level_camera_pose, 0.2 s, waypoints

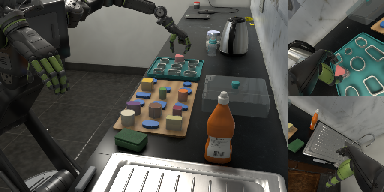R -246 311 737, 0 100 0, 87 0 -50, 96, tips 15 -12 123, 21 106 124, 4 106 125, -13 107 122, -28 104 102. L 179 520 1642, 1 100 0, -96 1 26, 48, tips 15 -15 124, 24 -78 125, 6 -79 125, -10 -41 64, -22 -39 58. Base. Camera 602, -1 43 90, 100 1 0
R439578434500600500587500450096t500500500i500500500m500500500r500500500l500500500 L545630660501600500404501526048t500500500i500500500m500500500r500500500l500500500 B500500500

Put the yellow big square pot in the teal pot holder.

R438578434500600500587500450096 L528627628501600500404501526054t500503500i500496500m500497500r500500502l500500501
